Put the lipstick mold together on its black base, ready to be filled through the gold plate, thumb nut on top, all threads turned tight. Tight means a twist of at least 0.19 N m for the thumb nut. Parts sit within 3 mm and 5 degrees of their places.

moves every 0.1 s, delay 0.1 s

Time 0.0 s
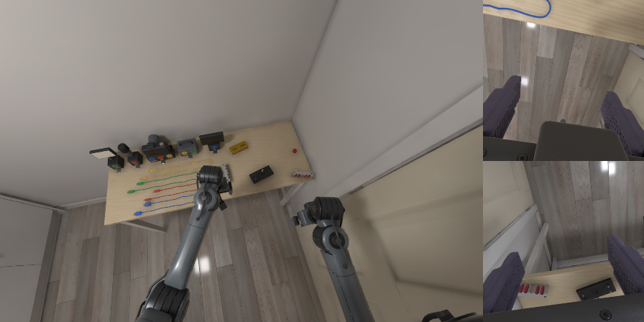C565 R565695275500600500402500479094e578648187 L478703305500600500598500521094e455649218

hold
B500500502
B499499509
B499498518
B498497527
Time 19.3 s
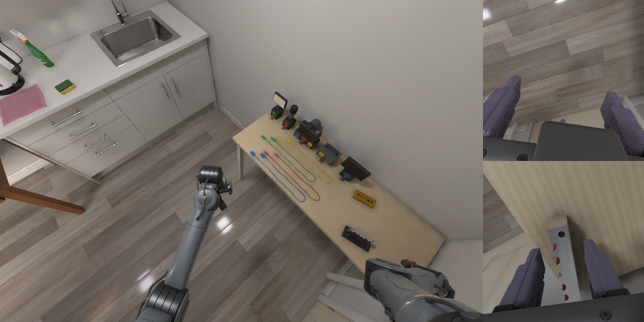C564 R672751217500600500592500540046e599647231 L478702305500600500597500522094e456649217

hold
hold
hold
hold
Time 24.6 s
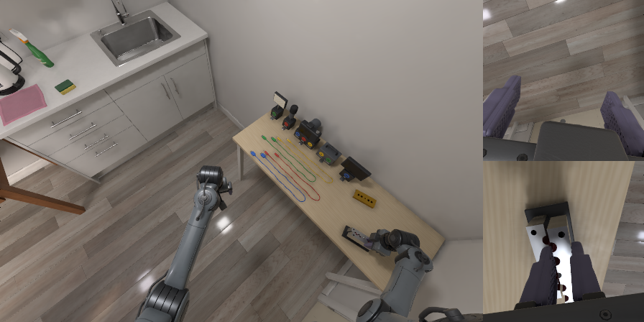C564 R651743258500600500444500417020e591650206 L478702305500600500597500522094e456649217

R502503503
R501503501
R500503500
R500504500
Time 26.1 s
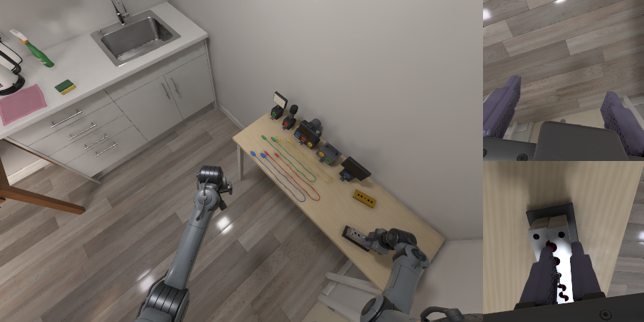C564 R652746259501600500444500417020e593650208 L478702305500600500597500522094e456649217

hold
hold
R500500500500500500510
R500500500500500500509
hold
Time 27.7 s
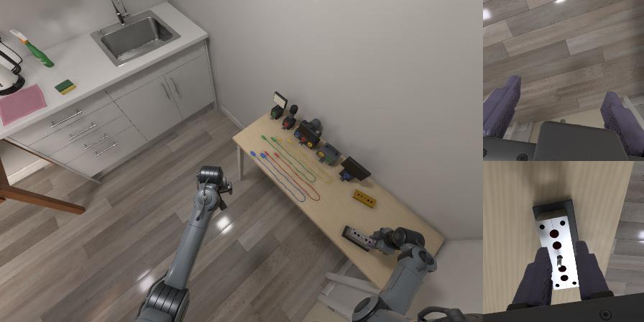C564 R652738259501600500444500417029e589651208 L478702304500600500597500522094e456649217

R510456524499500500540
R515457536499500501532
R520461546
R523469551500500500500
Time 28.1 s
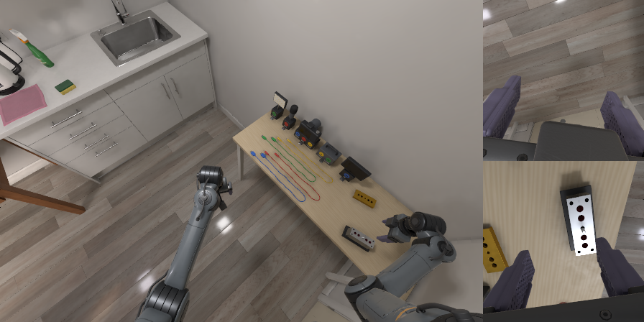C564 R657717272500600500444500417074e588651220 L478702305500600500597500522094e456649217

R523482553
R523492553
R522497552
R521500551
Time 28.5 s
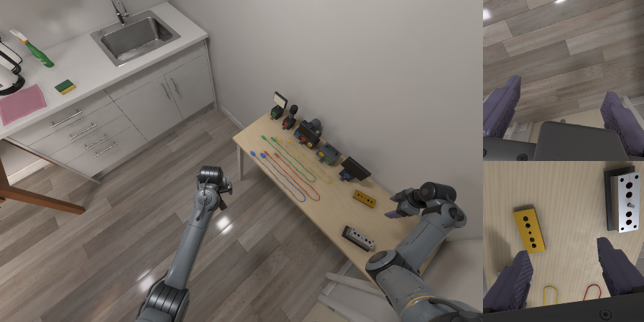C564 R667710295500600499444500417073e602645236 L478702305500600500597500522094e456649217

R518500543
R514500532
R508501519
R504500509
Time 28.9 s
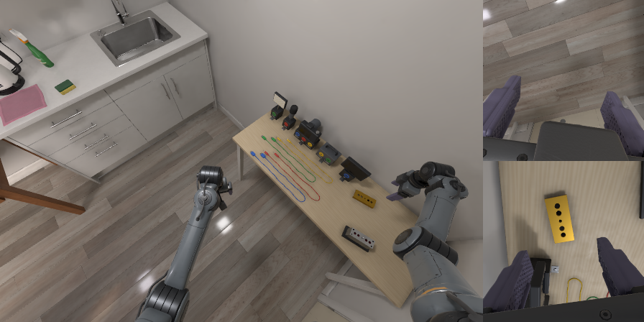C564 R674710312500600499444499417073e617632249 L478702305500600500597500522094e456649217

R502501503
hold
hold
hold
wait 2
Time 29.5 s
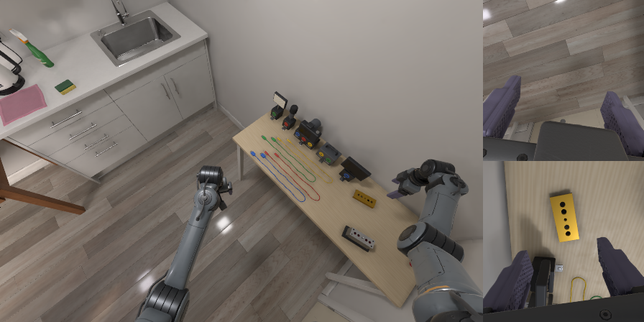C564 R675710313500600500444500417073e618629251 L478702305500600500597500522094e456649217

R500501500e498503500 L500501500
R500506500e498508500 L500506500e500506500
R499512500e499513500 L500512500e500512500
R500517500e500517500 L500518500e500518500
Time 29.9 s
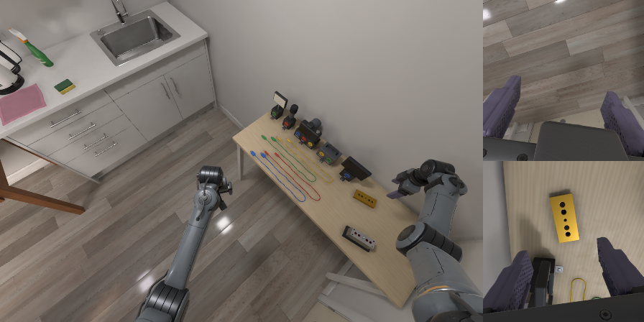C564 R673711315500600500444500417073e616631253 L476704307500600500598500522094e454649219

R500522500e501519501 L500522500e500520500
R500525500e502518501 L500525500e501521500
R500523500e501519501 L500523500e500520500
R500520500e499520500 L500520500e500520500
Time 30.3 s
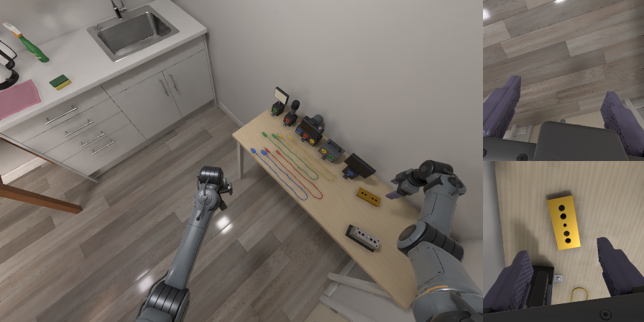C564 R671711318500600500444500417073e615628256 L474703309500600500597500523094e453647221

R500520500e499520500 L500519500e500520500
R500520500e500520500 L500520500e500520500
R500520500e500520500 L500520500e500520500
R500518500e500520500 L500518500e500520500
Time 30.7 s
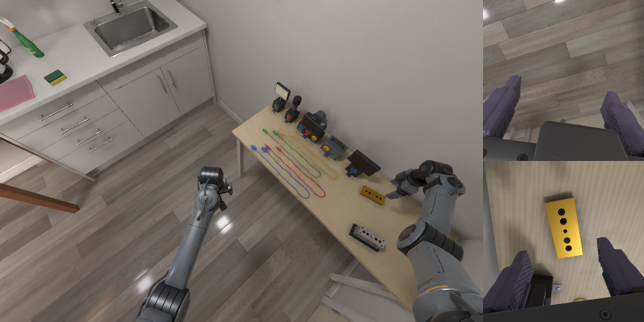C564 R673712313500600500443500418073e615628252 L476704307500600500598500521094e453648219

R500520500e500520500 L500519500e500520500
R500520500e500520500 L500520500e500520500
R500520500e500520500 L500520500e500520500
R500519500e500520500 L500519500e500520500
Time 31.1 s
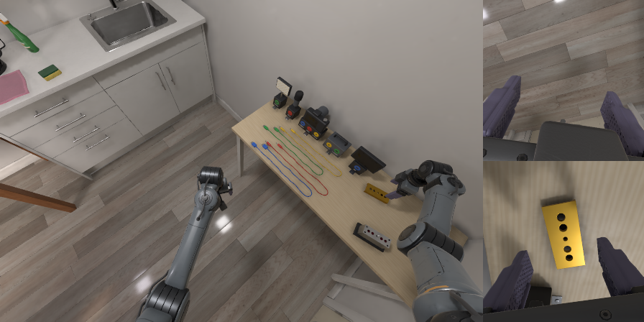C564 R673715314500600500444500417073e615631252 L475707306500600500598500522094e453651218

R500519500e500520500 L500519500e500520500
R500518500e500520500 L500519500e500520500
R500515500e499521500 L500515500e499520500
R500509500e498517499 L500509500e499515500
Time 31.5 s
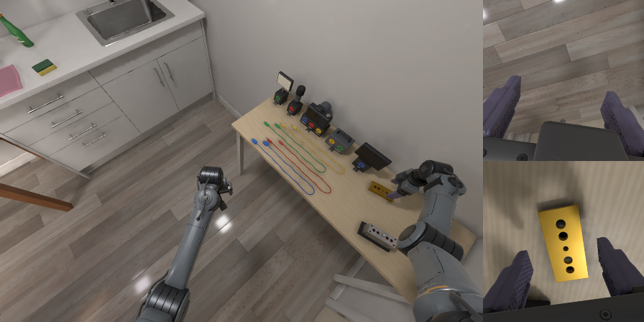C564 R671709314500600500444500417073e613627252 L473702306500600500598500522094e451647219

R500504500e499508500
hold
hold
hold
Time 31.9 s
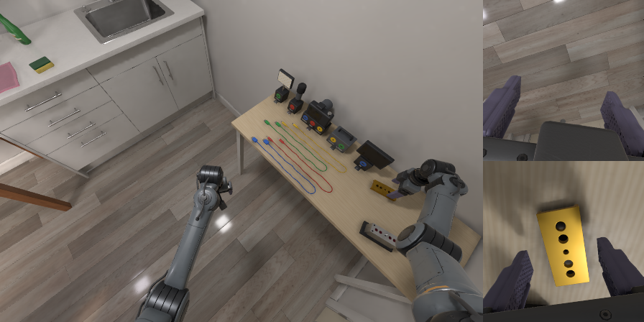C564 R675707315500600500444500417073e617627252 L477699306500600500597500523094e456646218

R499502499
R499505499500499501500
R499511499
R500515500
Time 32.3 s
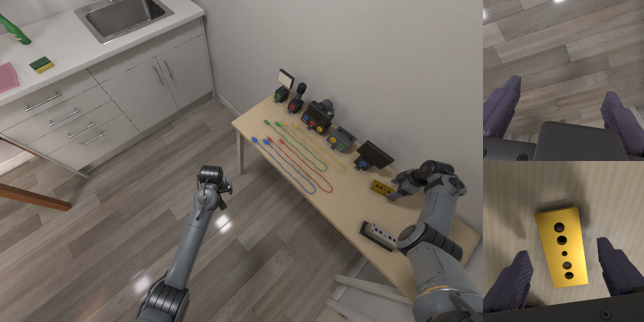C564 R674708315500600500445500416073e618627253 L477699306500600500597500523094e456646218

R500519500
R500518500
R500512500
R500506500
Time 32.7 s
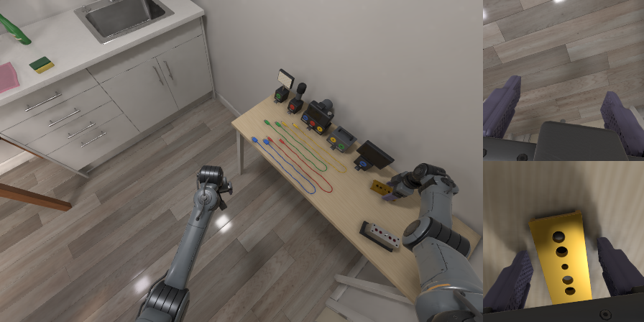C564 R674716315499600500445499416073e620623256 L477699306500600500597500523094e456646218

R501502500
hold
R500500500
R499500500500500500460
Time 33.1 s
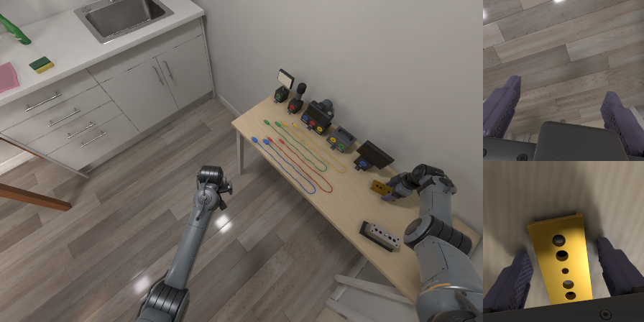C564 R675717315500600500445499416073e620622256 L477699306500600500597500523094e456646218

R499501500500500500460
R500501500500500500460
hold
hold
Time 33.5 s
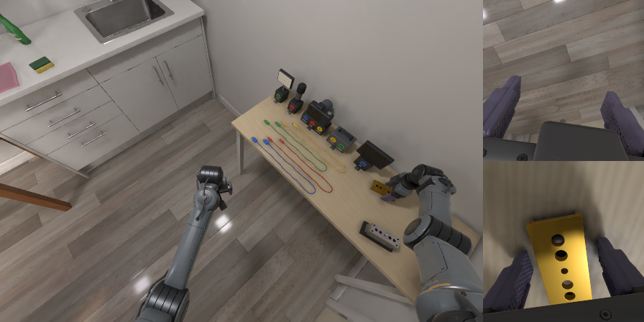C564 R674717315499600500445499416071e620622256 L477699306500600500597500523094e456646218

R500499500500500500460
R500500500500500500460
R500500500500500500490
R500500500500500500490
R500500500500500500490
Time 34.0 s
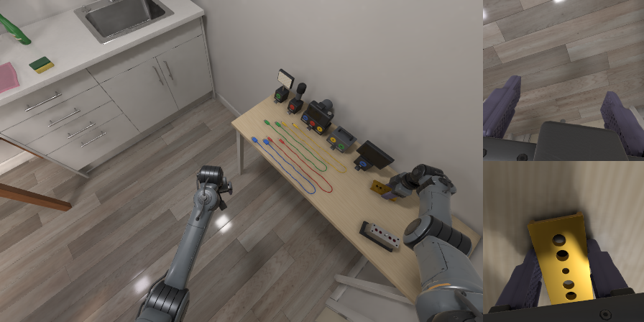C564 R674717315500600500445499416051e620622256 L477699306500600500597500523094e456646218

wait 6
R500496500
R500490500
R499477499
R497464495 L500500500
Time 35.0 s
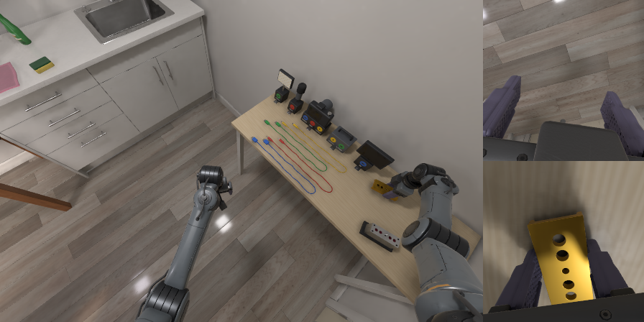C564 R674715315500600500445500416051e620624255 L477699306500600500597500523094e456646218

R492460483
R486463470
R480475456500500501500
R476488447
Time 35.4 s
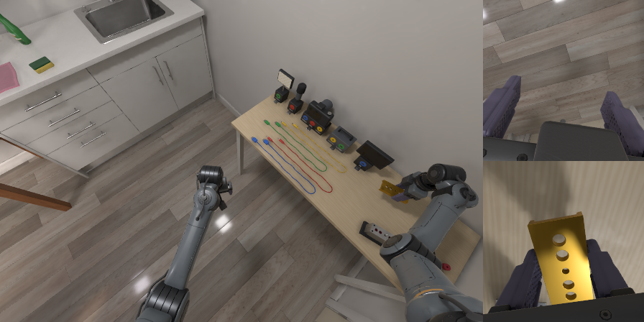C564 R670697305500600501445501416051e610634247 L477699306500600500597500523094e456646218

R473497441499501500500e446526484
R472500441e447520485
R473501444e452513490
R476501448
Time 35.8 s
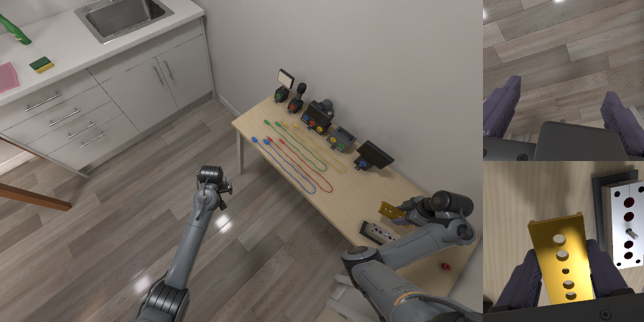C564 R660695283500600501444501417051e588646240 L477699306500600500597500523094e456646218

R481501460
R486501473
R493502486
R497503495
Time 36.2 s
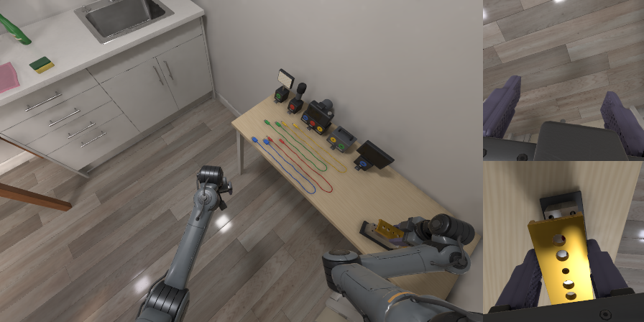C564 R651696264500600500444500417051e573648238 L477699306500600500597500523094e456646218

hold
R500501501
hold
hold
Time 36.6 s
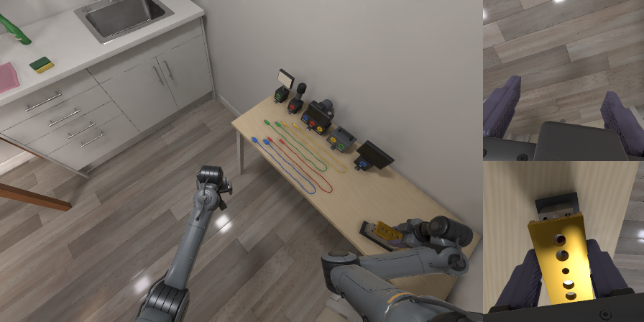C564 R651697264500600500445500417051e572648237 L477699306500600500597500523094e456646218

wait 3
R500501500
R500503500
R500505501
R500505501
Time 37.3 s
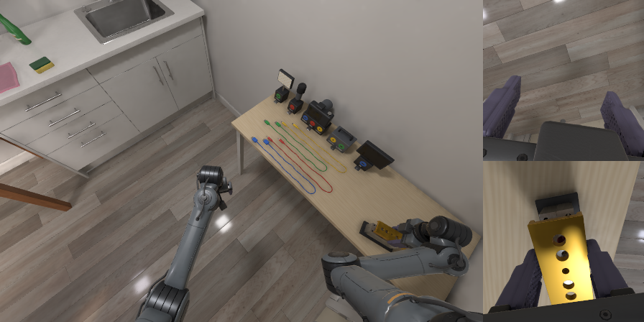C564 R651697264500600500445500417051e573648237 L477699306500600500597500523094e456646218

R500505500
R500505500
R500505500
R500504500
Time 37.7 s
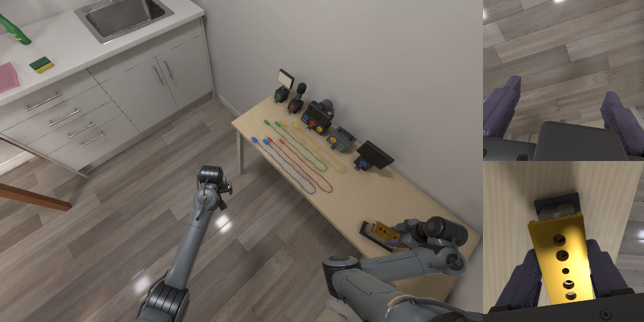C564 R651700264500600500445500417051e573649234 L477699306500600500597500523094e456646218

R500504500
R500505500
R500505500
R500505500
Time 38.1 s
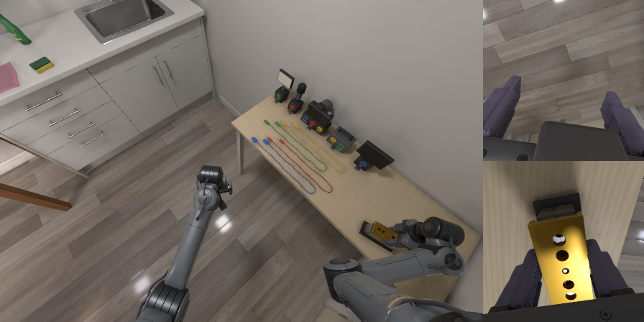C564 R651702264500600500445500417051e574649232 L477699306500600500597500523094e456646218

R500505501
R500505500
R500505500
R500504500
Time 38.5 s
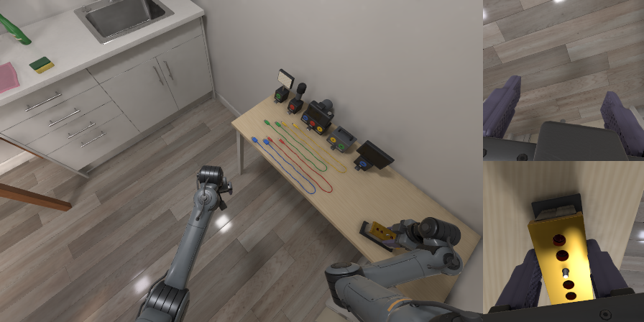C564 R651704264500600500445500417051e575649230 L477699306500600500597500523094e456646218

R500503500501500500500
R500500500500500500500
hold
R500500500501500500500
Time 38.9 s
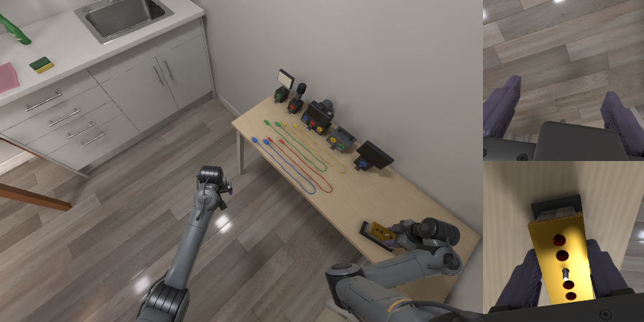C564 R651705264500600499444499417051e575650229 L477699306500600500597500523094e456646218

hold
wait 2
R500500500500500500510
R499500500500500500509
hold
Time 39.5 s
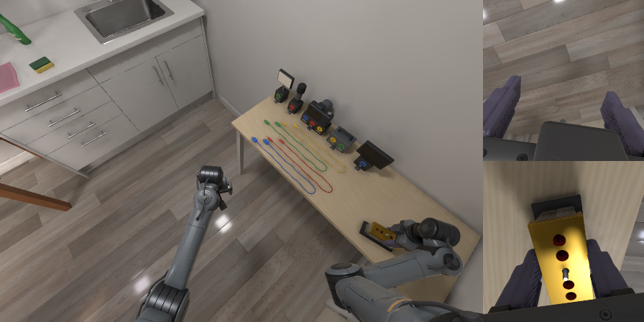C564 R651705264500600500444500417051e575650229 L477699306500600500597500523094e456646218

R500500501
hold
hold
hold
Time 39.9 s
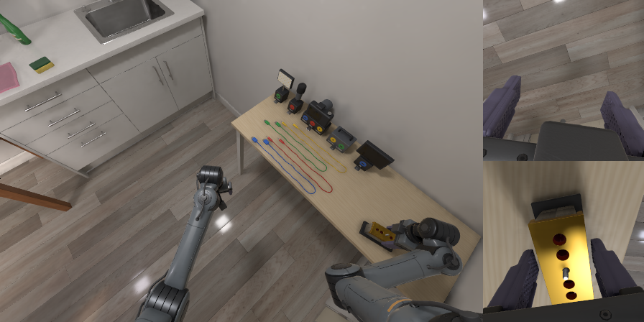C564 R651705264500600500444500417060e575650230 L477699306500600500597500523094e456646218

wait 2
R500496500
R500491499
R500482500
R501476500500501500487
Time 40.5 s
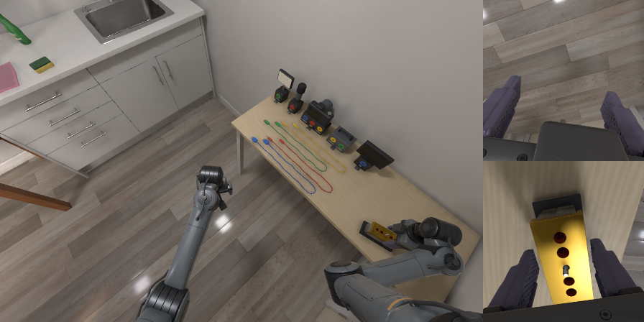C564 R651703264500600500444500417060e574649231 L477699306500600500597500523094e456646218

R504481498500504500500
R510490494500508501500
R523496488500516500500
R535499484500525500500
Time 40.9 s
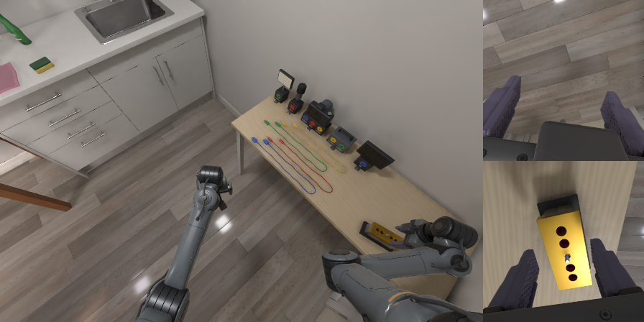C564 R653695263500600501439500421057e574648239 L477699306500600500597500523094e456646218

R544500479499533500500
R550500476500538500500
R553500474500540500500
R554500474500540500500
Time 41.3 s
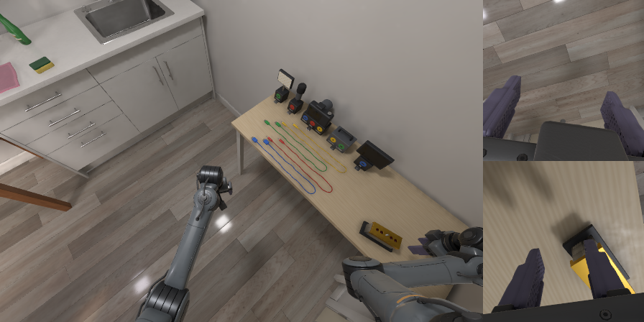C564 R672695254499600500409500458047e589647233 L477699306500600500597500523094e456646218

R553500475500540499500
R551499475500539499500
R546500477500535500500
R539501481499529500500
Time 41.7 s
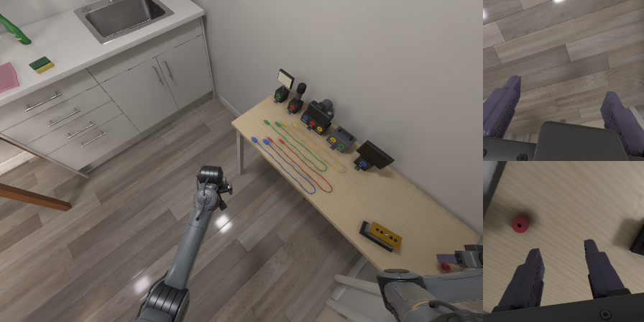C564 R695695243499600501402499518047e608641226 L477699306500600500597500523094e456646218

R526504488499519499500
R514510494500510499500
R505521497500505500500
R501526499
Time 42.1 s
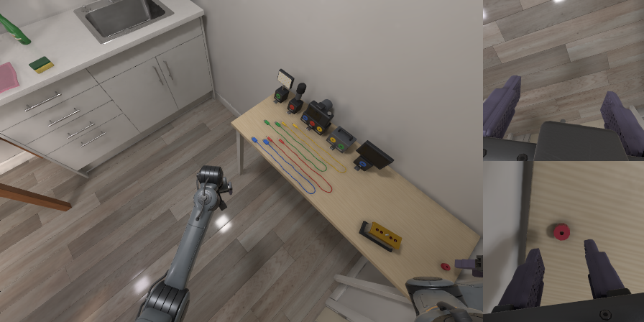C564 R707697237499600500412499548047e619634223 L477699306500600500597500523094e456646218

R500521500
R500512500
R500505501
hold
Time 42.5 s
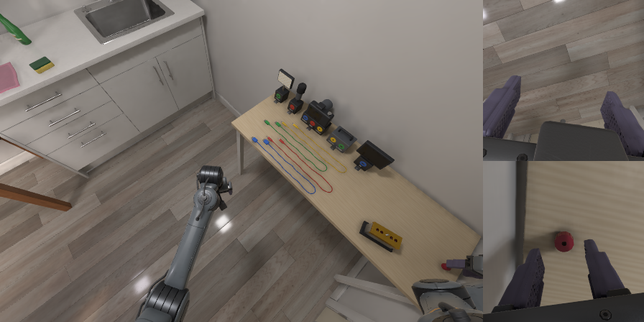C564 R708706237499600500413499549047e621633222 L477699306500600500597500523094e456646218

hold
R500500500
hold
R500502500500500499500
R499505500
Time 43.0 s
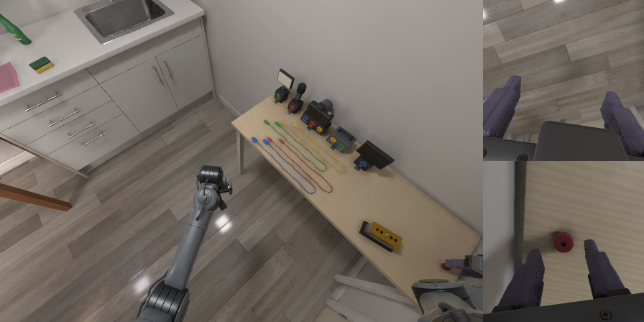C564 R708706237499600500413499549047e621633222 L477699306500600500597500523094e456646218

R499511500
R500515500
R501517500
R500517500
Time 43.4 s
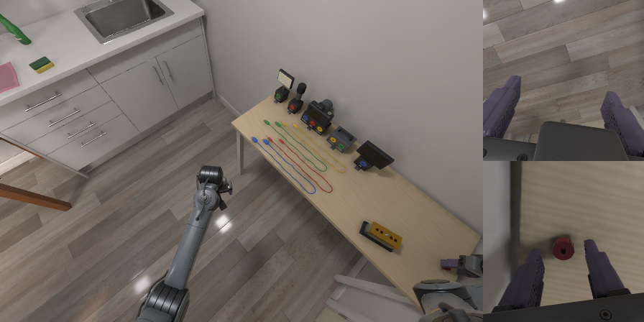C564 R708711237500600500413500549047e622632222 L477699306500600500597500523094e456646218

R500512500
R500506500
hold
hold
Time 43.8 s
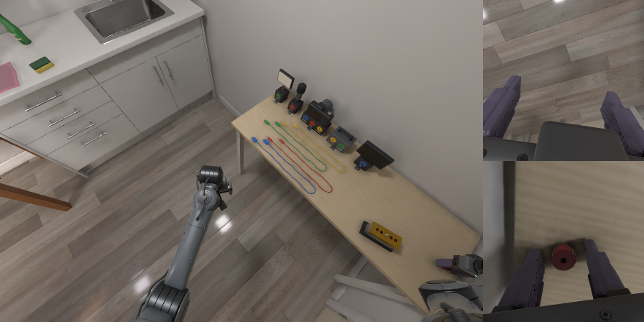C564 R708716237500600500413500549047e624631222 L477699306500600500597500523094e456646218

R500501500500499500460
R500500500500499500460
R500500500500500500460
hold
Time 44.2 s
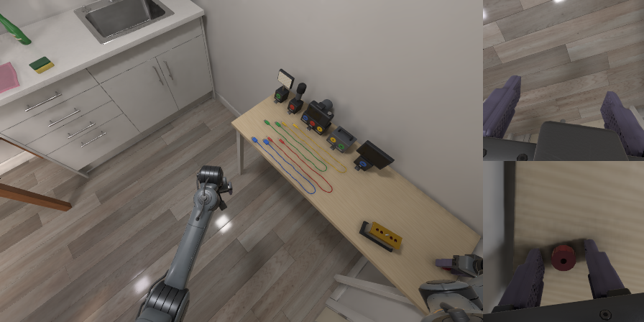C564 R708716237500600500412500548044e624631222 L477699306500600500597500523094e456646218

R500500500500500500463
hold
hold
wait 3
R500496500
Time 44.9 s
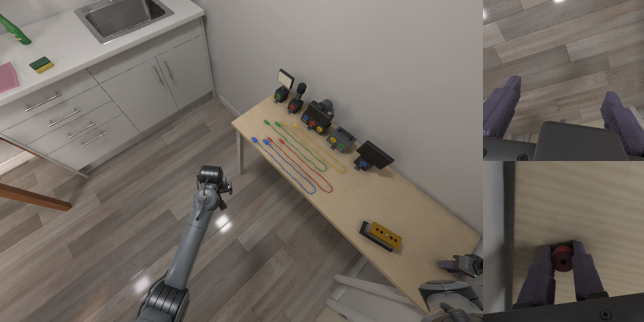C564 R708716237500600500412500548023e624631222 L477699306500600500597500523094e456646218

R500490500
R499478501500499500500
R497467501500496500500
R491461504500488500500
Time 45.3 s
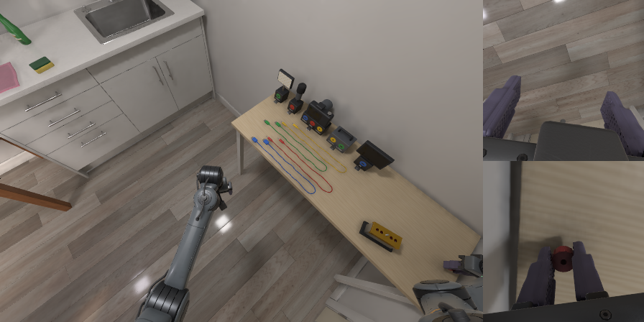C564 R707709237501600500412500547023e622633222 L477699306500600500597500523094e456646218

R484461508500479500500
R475472512500469501500
R469485515500461501500
R467494516500457501500
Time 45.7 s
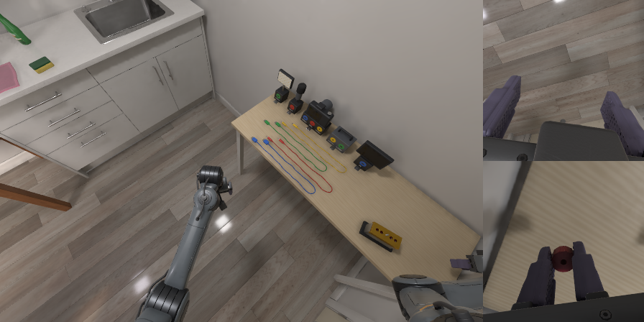C564 R701695240501600500402501519023e613638224 L477699306500600500597500523094e456646218

R466499517499455501500
R466501517499455500500
R466501517500455500500
R466501517500455501500
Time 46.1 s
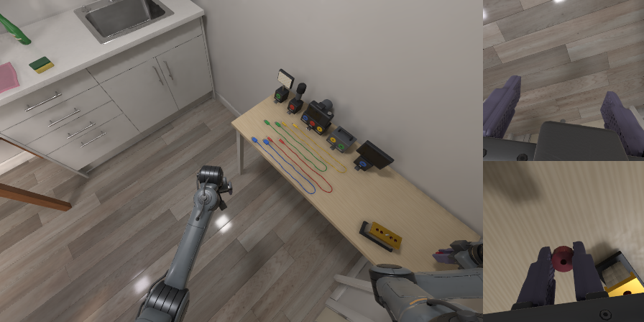C564 R684694248501600500416501446023e602643230 L477699306500600500597500523094e456646218

R467500517500456501500
R467500516500456501500
R466501516500456501500e472503517
R466501517500456500500e469504510
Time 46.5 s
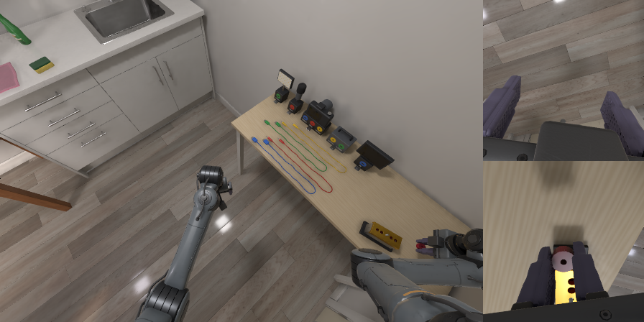C564 R669694255500600500470500405023e591645239 L477699306500600500597500523094e456646218

R466500516500456500500e469503508
R468500516500457500500e471502506
R471500515500461500500e474502504
R478500511500470501500e481501502
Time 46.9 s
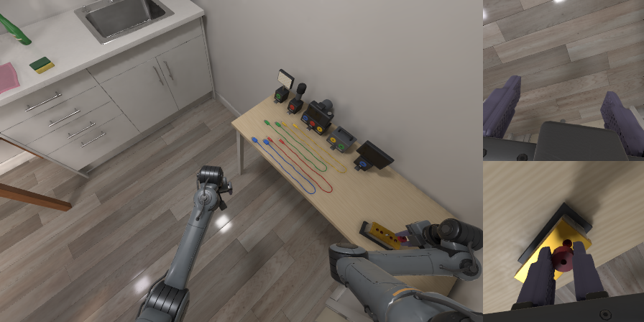C564 R654694263500600500535500406023e577647243 L477699306500600500597500523094e456646218

R485501507500480501500e488500502
R493502504500489500500e495500500
R497503501e499501498
Re500501498
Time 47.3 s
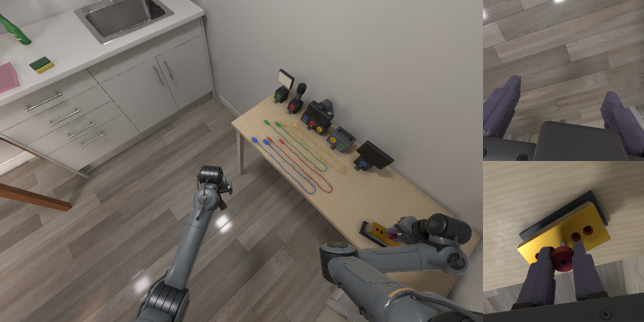C564 R649694265500600500558500419023e571647243 L477699306500600500597500523094e456646218

R500501500
R500501500500500500500
hold
hold
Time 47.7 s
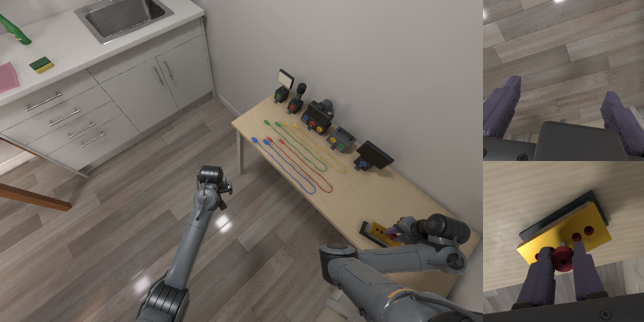C564 R648695265500600500558500419023e571647242 L477699306500600500597500523094e456646218

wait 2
R501500501
R501502501
R501504501
R500505501
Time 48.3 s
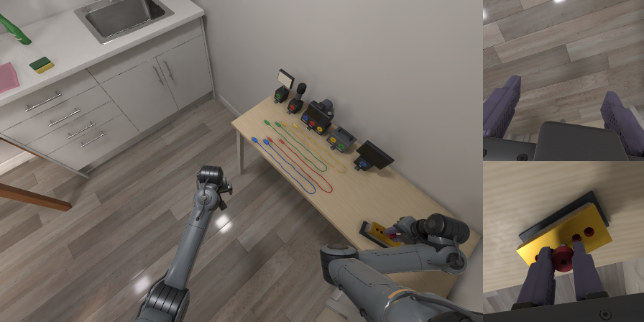C564 R649696265500600500558500419023e571647242 L477699306500600500597500523094e456646218

R500505501
R500505500
R500505499
R500504500
